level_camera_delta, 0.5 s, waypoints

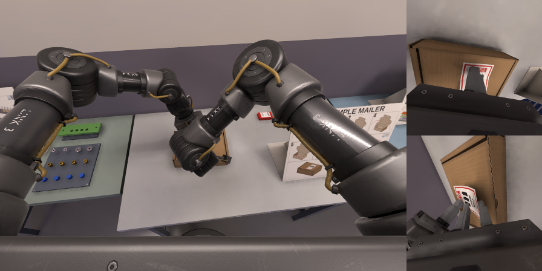R -9 588 356, -3 76 64, 4 64 -76, 20. L -25 605 437, 31 95 2, 95 -31 5, 0. Base. Head 0 54. Camera 692, 0 81 58, 100 0 0

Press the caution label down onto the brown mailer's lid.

R501487490500500500500 L501504500500500500501 B500500500
